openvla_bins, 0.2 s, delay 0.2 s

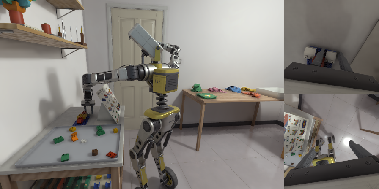R 53 -317 1388, -2 97 25, 75 -15 64, 110. L -484 169 1246, -1 98 22, 99 -2 15, 44. Base. Camera 503, 1 -97 -25

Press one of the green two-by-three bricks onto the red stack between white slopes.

128 128 128 128 128 128 255 128 116 125 128 128 128 103 128 128 128
